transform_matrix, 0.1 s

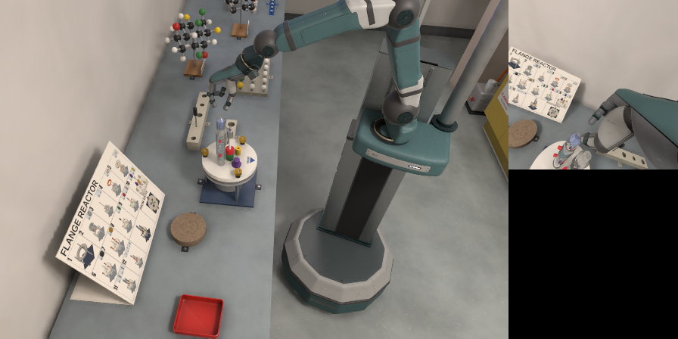R 310 -523 398, 25 1 -97, 8 -100 1, 10, tips 14 29 124, 15 63 125, 6 44 69. Base. Camera 1177 -126 1173, -64 -20 -74, -35 93 5
matrix: 0.964 0.080 0.254 0.310 0.081 -0.997 0.006 -0.523 0.253 0.015 -0.967 0.398; gripper: 0.010; thumb: 0.014 0.029 0.124; index: 0.015 0.063 0.125; middle: 0.006 0.044 0.069
base: 0.000 0.000 0.000

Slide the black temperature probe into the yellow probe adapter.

matrix: 0.959 0.001 0.282 0.289 0.008 -1.000 -0.024 -0.547 0.282 0.026 -0.959 0.386; gripper: 0.016; thumb: 0.015 0.024 0.124; index: 0.015 0.068 0.125; middle: 0.006 0.044 0.071
